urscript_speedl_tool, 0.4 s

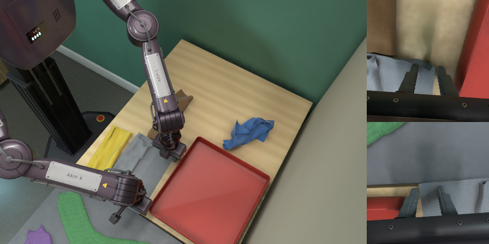R -136 1141 288, 0 100 0, -87 0 49, 34. L -26 1142 482, 0 100 1, 87 1 -50, 34. Base. Camera 1957, 2 88 48, 100 -2 0

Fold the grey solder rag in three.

speedl(in_tool([0.000, 0.005, 0.011, -0.01, 0.00, 0.00]), a=5) # right
rq_move(186) # right
speedl(in_tool([0.000, -0.006, 0.008, -0.01, -0.02, 0.00]), a=5) # left
rq_move(188) # left
set_base([0.000, 0.000, 0.000])
